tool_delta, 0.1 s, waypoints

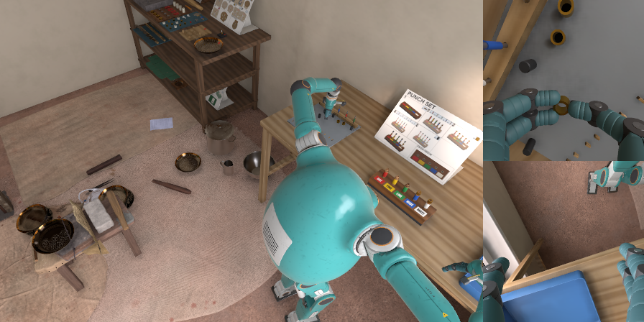R 719 1068 397, 0 100 0, -32 0 95, 126, tips 0 -75 146, 12 74 147, -12 74 147. L 493 1258 1457, 4 99 11, -34 11 -94, 8, tips 0 13 129, 12 -12 131, -12 -12 131. Base. Camera 1306, 0 75 66, 100 0 0

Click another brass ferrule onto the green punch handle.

R501500499 L516514488499500499492t500489493i500510494m500510495 B500500500
